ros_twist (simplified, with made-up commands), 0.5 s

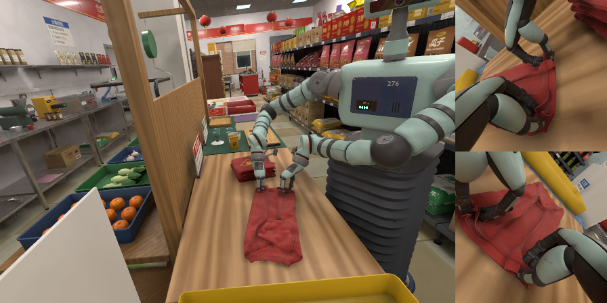R 407 -268 836, 0 -1 -100, 71 70 -1, 10, tips 13 27 105, 18 49 106, 3 51 106. L 338 -187 836, 0 0 -100, -99 14 0, 10, tips 13 -28 105, 18 -50 106, 4 -51 105. Base. Camera 941 312 1333, -51 -77 -37, -81 58 -10

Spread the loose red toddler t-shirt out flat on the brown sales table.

right_twist: {linear: {x: 0.000, y: -0.001, z: 0.000}, angular: {x: 0.00, y: 0.00, z: 0.00}}
right_gripper: {position: 0.000}
right_thumb: {thumb_x: 0.000, thumb_y: -0.002, thumb_z: 0.002}
right_index: {index_x: 0.001, index_y: -0.002, index_z: 0.001}
right_middle: {middle_x: 0.000, middle_y: -0.016, middle_z: 0.000}
left_twist: {linear: {x: 0.004, y: -0.003, z: 0.001}, angular: {x: 0.00, y: 0.00, z: 0.00}}
left_gripper: {position: 0.000}
left_thumb: {thumb_x: 0.000, thumb_y: -0.013, thumb_z: 0.000}
left_index: {index_x: 0.000, index_y: 0.007, index_z: 0.000}
left_middle: {middle_x: 0.000, middle_y: 0.014, middle_z: 0.000}
cmd_vel: {linear: {x: 0.000, y: 0.000}, angular: {z: 0.000}}
